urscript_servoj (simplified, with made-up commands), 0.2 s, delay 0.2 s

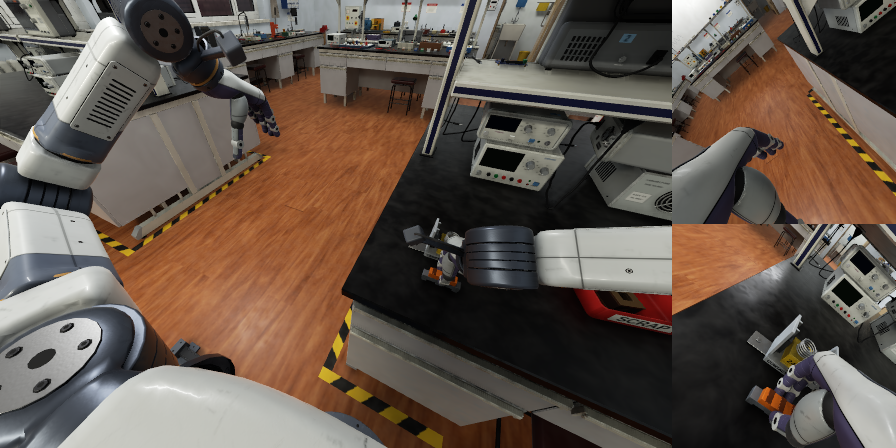R joints 116 26 -118 127 -119 71 -72, 466 -54 33, 0 0 -100, 100 0 0, 12, tips 15 33 124, 23 60 125, 6 60 125, -10 40 63, -21 39 57. L joints 81 77 -41 113 83 -97 31, 467 392 242, 0 0 -100, -100 0 0, 96, tips 15 12 123, 21 -106 124, 4 -106 125, -13 -107 122, -28 -104 102. Torso joints 534. Base. Camera 124 36 449, 64 32 -70, 44 -90 0
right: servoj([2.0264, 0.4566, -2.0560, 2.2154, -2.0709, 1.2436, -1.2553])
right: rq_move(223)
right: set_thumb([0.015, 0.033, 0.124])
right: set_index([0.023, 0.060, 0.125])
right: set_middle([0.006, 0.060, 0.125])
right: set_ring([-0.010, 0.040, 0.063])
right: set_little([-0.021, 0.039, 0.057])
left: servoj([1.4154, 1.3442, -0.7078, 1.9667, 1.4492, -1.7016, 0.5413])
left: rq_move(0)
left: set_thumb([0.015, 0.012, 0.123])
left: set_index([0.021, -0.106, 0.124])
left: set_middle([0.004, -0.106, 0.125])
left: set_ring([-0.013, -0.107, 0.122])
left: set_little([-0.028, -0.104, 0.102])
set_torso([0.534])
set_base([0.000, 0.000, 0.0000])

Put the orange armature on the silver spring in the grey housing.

right: servoj([2.1272, 0.4780, -1.9996, 2.1685, -1.9121, 1.2421, -1.3786])
right: rq_move(255)
right: set_thumb([0.018, 0.057, 0.114])
right: set_index([0.022, 0.047, 0.120])
right: set_middle([0.005, 0.047, 0.119])
right: set_ring([-0.010, 0.040, 0.060])
right: set_little([-0.021, 0.039, 0.054])
left: servoj([1.4154, 1.3432, -0.7082, 1.9661, 1.4484, -1.7017, 0.5413])
